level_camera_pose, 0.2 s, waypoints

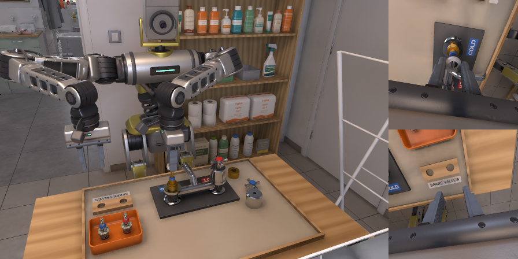R -276 442 656, 0 100 0, -94 0 -34, 36. L -55 444 673, 0 100 0, -27 0 96, 28. Base. Camera 1437, 1 44 90, 100 -2 0
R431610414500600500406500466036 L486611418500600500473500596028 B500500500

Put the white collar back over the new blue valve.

L486612418500600500472500596000
